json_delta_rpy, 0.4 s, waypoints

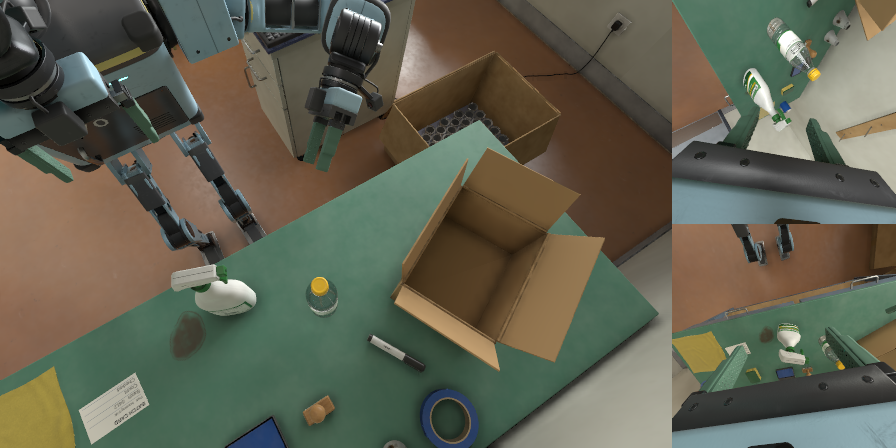R 364 32 427, 0 0 -100, 0 100 0, 110. L 443 302 292, 50 -68 -54, 73 -1 68, 66. Camera 750 163 821, -32 18 -93, 51 86 -1

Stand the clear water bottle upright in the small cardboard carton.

{"right": {"position": {"x": 0.1, "y": -0.3, "z": 0.1}}, "left": {"position": {"x": 44.8, "y": -30.9, "z": -15.3}, "rotation": {"roll": 22.2, "pitch": -21.3, "yaw": -22.5}}}
